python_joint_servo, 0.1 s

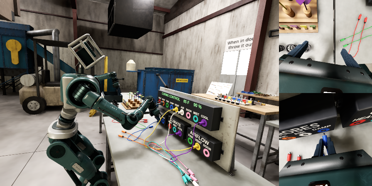R joints 55 15 -50 80 28 -86 44, 624 -98 71, 51 0 -86, -1 -100 -1, 13. L joints -30 89 48 121 92 -85 16, 396 386 223, 36 -9 -93, -25 -97 0, 110. Torso joints 335. Base. Camera 77 -1038 469, 35 92 -16, 94 -35 5
right.servo_j([0.966, 0.265, -0.873, 1.400, 0.494, -1.506, 0.770])
right.gripper.move(0.013)
left.servo_j([-0.517, 1.548, 0.836, 2.116, 1.611, -1.487, 0.283])
left.gripper.move(0.110)
torso.move(0.335)
base.move(0.000, 0.000, 0.000)

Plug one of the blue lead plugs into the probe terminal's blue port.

right.servo_j([0.985, 0.253, -0.876, 1.348, 0.500, -1.479, 0.754])
right.gripper.move(0.000)
left.servo_j([-0.518, 1.548, 0.836, 2.116, 1.610, -1.486, 0.283])
